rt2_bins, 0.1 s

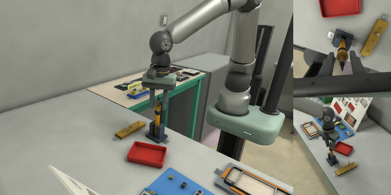R 489 -132 941, 0 0 -100, 43 -90 0, 33. Camera 992 252 1255, -69 -60 -41, -67 75 2

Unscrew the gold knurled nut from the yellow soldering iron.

0 128 128 128 127 127 93 179
